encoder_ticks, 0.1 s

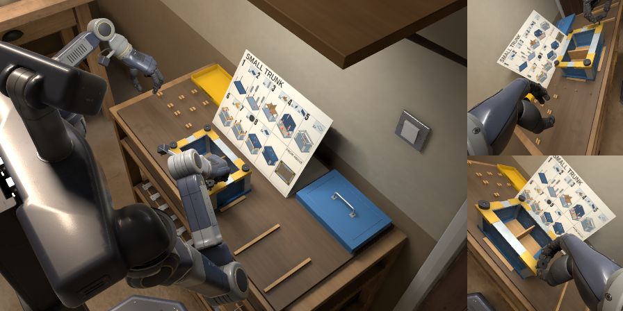R joints 7 33 -65 113 6 -97 47, 390 49 157, -1 3 -100, 95 30 0, 17, tips 15 28 125, 24 61 126, 7 61 125, -10 43 56, -22 42 51. L joints 92 72 -73 84 99 -81 -52, 416 453 220, -1 -1 -100, -76 65 0, 34, tips 15 -22 124, 24 -72 126, 6 -71 125, -10 -40 66, -22 -39 60. Torso joints 656. Base. Camera -33 -646 1222, 38 53 -76, 81 -59 0
2129,2422,1310,3328,2117,940,2584,17,15,28,125,24,61,126,7,61,125,-10,43,56,-22,42,51,3091,2867,1218,3008,3175,1122,1461,34,15,-22,124,24,-72,126,6,-71,125,-10,-40,66,-22,-39,60,656,0,0,2048

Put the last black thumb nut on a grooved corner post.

2131,2419,1309,3323,2118,944,2582,2,16,38,123,23,54,124,6,58,124,-11,43,56,-21,42,51,3092,2866,1218,3008,3175,1122,1461,35,16,-22,124,24,-72,125,6,-71,125,-10,-40,66,-21,-39,60,656,0,0,2048
